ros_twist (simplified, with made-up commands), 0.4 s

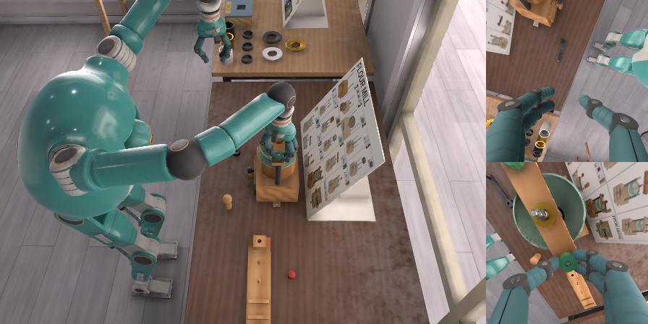R 595 -75 241, 0 0 -100, 92 -38 0, 18, tips 0 -18 145, 12 16 146, -12 17 147. L 388 245 350, -1 0 -100, -96 -29 1, 36, tips 0 26 145, 12 -26 147, -12 -26 146. Base. Camera 549 -874 1221, -5 62 -79, 100 3 -3

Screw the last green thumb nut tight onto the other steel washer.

right_twist: {linear: {x: 0.002, y: 0.003, z: 0.001}, angular: {x: 0.00, y: 0.00, z: -2.25}}
right_gripper: {position: 0.003}
right_thumb: {thumb_x: 0.000, thumb_y: 0.012, thumb_z: -0.007}
right_index: {index_x: 0.000, index_y: -0.007, index_z: -0.003}
right_middle: {middle_x: 0.000, middle_y: -0.008, middle_z: -0.004}
left_twist: {linear: {x: 0.000, y: 0.000, z: 0.000}, angular: {x: 0.00, y: 0.00, z: 0.00}}
left_gripper: {position: 0.036}
left_thumb: {thumb_x: 0.000, thumb_y: 0.000, thumb_z: 0.000}
left_index: {index_x: 0.000, index_y: 0.000, index_z: 0.000}
left_middle: {middle_x: 0.000, middle_y: 0.000, middle_z: 0.000}
cmd_vel: {linear: {x: 0.000, y: 0.000}, angular: {z: 0.000}}
